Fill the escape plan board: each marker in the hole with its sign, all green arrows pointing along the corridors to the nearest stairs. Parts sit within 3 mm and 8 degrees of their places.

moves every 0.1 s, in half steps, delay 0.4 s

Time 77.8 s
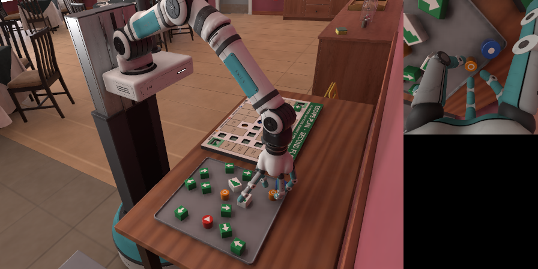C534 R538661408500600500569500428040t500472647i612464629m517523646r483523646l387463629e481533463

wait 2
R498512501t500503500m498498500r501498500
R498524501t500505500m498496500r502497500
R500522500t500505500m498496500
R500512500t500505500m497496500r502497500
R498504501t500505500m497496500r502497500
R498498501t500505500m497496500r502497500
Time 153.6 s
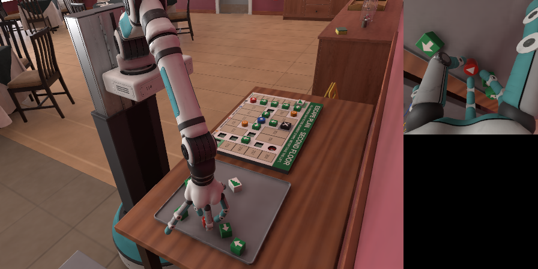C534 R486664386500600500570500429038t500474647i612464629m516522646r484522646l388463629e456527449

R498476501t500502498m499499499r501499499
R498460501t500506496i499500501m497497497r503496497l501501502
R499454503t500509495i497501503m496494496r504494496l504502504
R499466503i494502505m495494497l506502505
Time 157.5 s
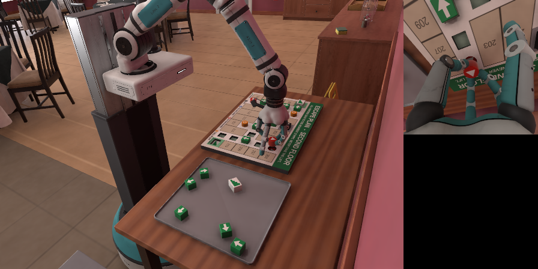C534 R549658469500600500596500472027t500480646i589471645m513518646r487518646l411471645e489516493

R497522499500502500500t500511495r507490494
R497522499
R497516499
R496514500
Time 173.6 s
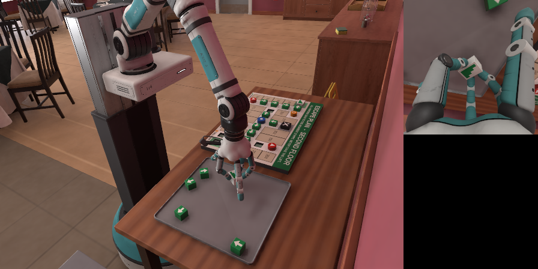C534 R510657422500600500593500536030t500478646i603467638m513520646r487519646l397466637e469513469

R479492585500534500500l505502503
R475496602500542500500
R472498613500546500500
R472498615502548499500
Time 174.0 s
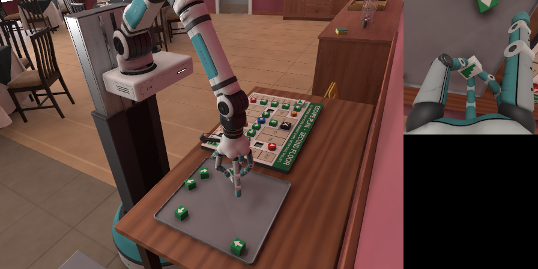C534 R509656426500600500595500531029t500478646i600468640m513519646r487519646l404469642e468511471

R472498615502548499500
R472498615502548499500
R470498614500548500500
R474502600500542500500t500512494m496490496
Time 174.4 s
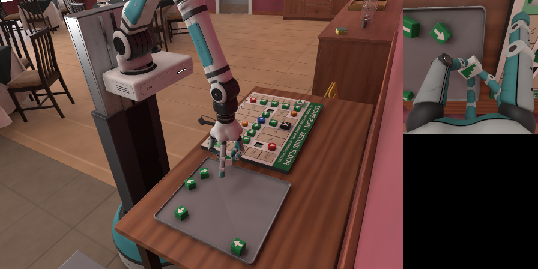C534 R505655444500600500600500506029t500478646i600468640m513519646r487519646l408470645e467503481

R479506581502534499500
R485510553503524501500
R490514530503514501500
R496510512m496491495r503490496
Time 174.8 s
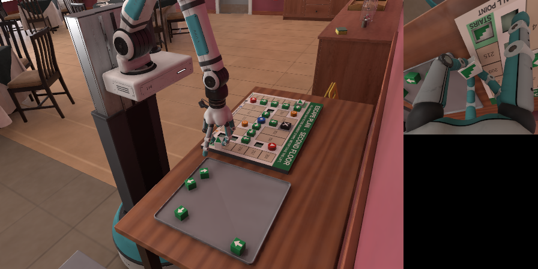C534 R499655472500600499594500466029t500478646i600468640m513519646r487519646l409471645e467497492

R498502504
hold
hold
hold
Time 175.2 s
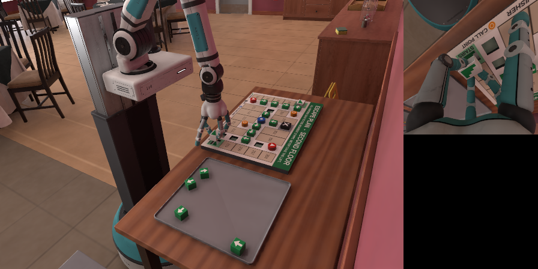C534 R496657485499600500586500449029t500478646i600468640m514519646r487519646l409471645e469497498

R499508498
R497518499
R497518499
R499512498499500498500
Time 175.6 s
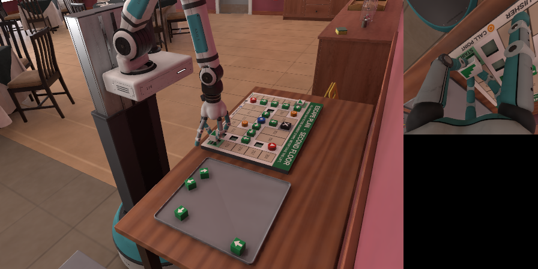C534 R496658486499600500586500449029t500478646i600468640m513519646r487519646l409471645e470497498

R497508499
R496508500
R497512499
R499514498
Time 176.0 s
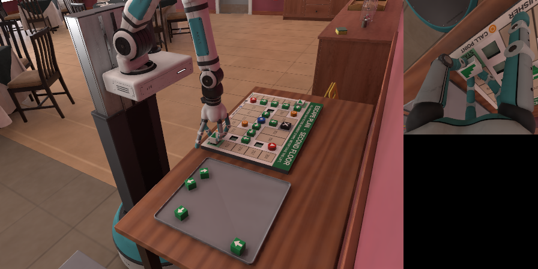C534 R496661486499600500586501449029t500478646i600468640m513519646r487519646l409471645e473499497

R497510499
hold
hold
Rt500509496m498493497r503492497
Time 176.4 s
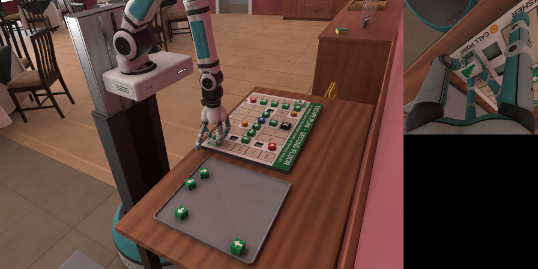C534 R496663486500600500586500449029t500478646i600468640m513519646r487519646l409471645e475501496

R498502501t500503499m499497499r501497499
Rt500499500m500501500r499500500
Rr500501500
Rt500499500m501501500r499501500
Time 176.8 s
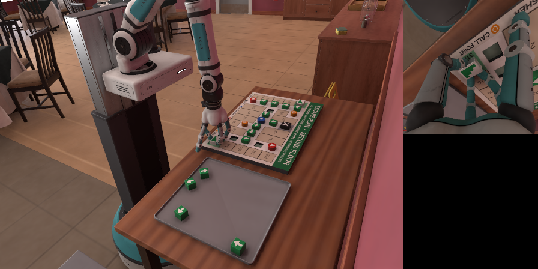C534 R496664486500600500586500449029t500478646i600468640m513519646r487519646l409471645e476502495

R497496499
R497482499t500497500m503502500r498502500
R495468496t500494500i504499497m504504500r497504500l493498496
R491466482500502500500t500494500i507498495r497504500l488496492
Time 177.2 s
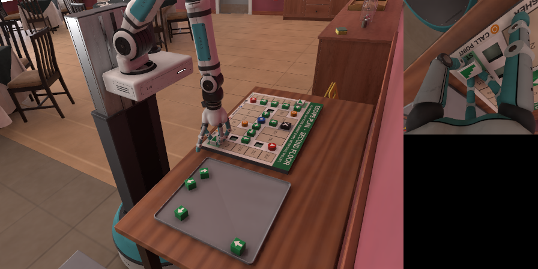C534 R496665486500600500586500449032t500476646i600468640m513520646r486520647l409471645e476503495

R486472462l487496492
R478480436500504500500t500499500i506498495l488496491
R471488413500506500500l490497492
R464494393500508500500l496498496
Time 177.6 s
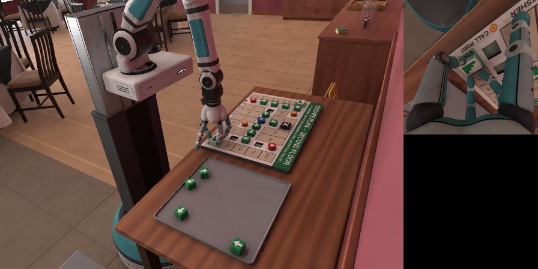C534 R496660485500600500586500448040t500472647i602467639m516523646r484523646l406470643e473500496

R460498384500510500500i504499497l493497493
R460498379498510501500i504499497
R458498380498508501500i504499496
R458500380498508501500i503499497l496499496
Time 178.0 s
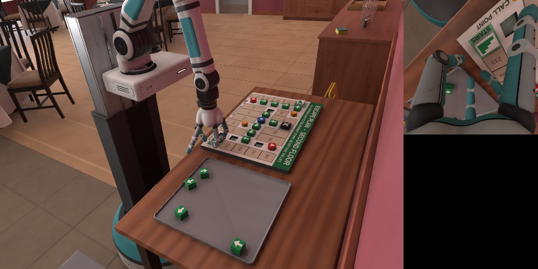C534 R491657470500600500584500445045t500469647i607465635m517525646r482525647l393465634e466498490

R458500380498510501500i504498496
R460500379498510501500i502499498l496499496
R460500379498508501500i503499496l496499496
R460500379498508501500i502499498
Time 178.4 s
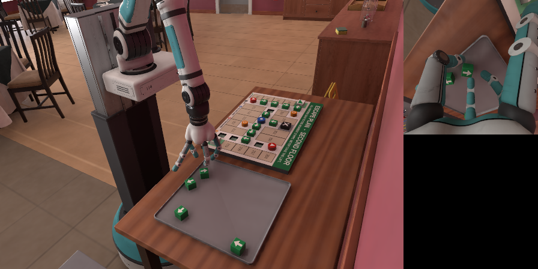C534 R482657444500600501580500440045t500469647i609465632m518525646r482525647l391464632e458500477

R460498384498508501500i504499497
R465502400498508501500
R472508419498506501500i501500499
R481516446497504499500
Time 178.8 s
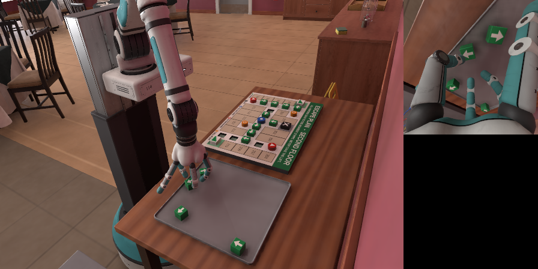C534 R474657418500600501576500435045t500469647i610464632m518525646r482525647l391464632e452506465

R489518470
R496512489498502501500
R499504498
hold
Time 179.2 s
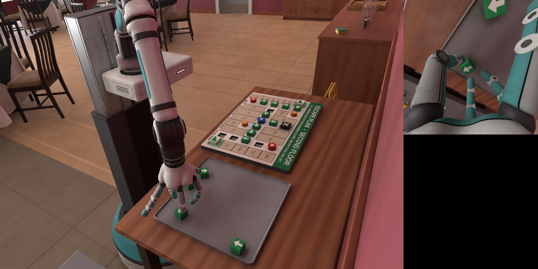C534 R467658397500600501572500431045t500469647i613464629m518525646r482525647l391464632e447513455

hold
R501510502t500502500m500499500r501499500
R501522502t500505500m498497500r503496500
R501522502t500505500
